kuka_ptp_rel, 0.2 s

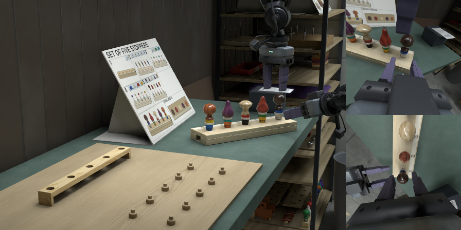R joints 95 33 -125 119 -59 -12 -63, 361 -168 141, 0 0 -100, 82 -58 0, 45. L joints 20 16 -105 92 51 -24 26, 302 -140 63, 70 -62 -36, -66 -75 1, 43. Torso joints 687. Base. Camera 370 1478 439, 18 -96 -23, -98 -18 -1

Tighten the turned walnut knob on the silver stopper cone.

R: PTP_REL {A1 0.14, A2 0.03, A3 -1.09, A4 0.36, A5 0.85, A6 -0.47, A7 -22.24}
L: PTP_REL {A1 -0.14, A2 -0.17, A3 -0.02, A4 -0.75, A5 -0.10, A6 0.41, A7 0.40}
SET_torso({t1 3.5})
